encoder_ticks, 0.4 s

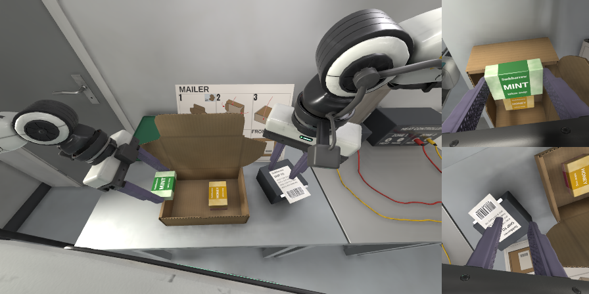R joints 124 32 -107 122 -72 80 -74, 366 -109 1062, 13 -5 -99, 35 94 0, 40. L joints 90 85 -94 138 99 -65 -28, 319 212 979, 9 -42 -90, 98 21 0, 81. Torso joints 403. Base. Head 9 49. Camera 147 12 1369, 65 10 -75, 15 -99 0
3455,2408,836,3440,1223,2953,1201,40,3075,3012,980,3614,3173,1314,1733,81,403,0,0,2048,2146,2603

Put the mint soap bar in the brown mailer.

3457,2407,836,3440,1225,2952,1201,40,3106,2821,947,3613,3101,1357,1925,73,403,0,0,2048,2146,2603
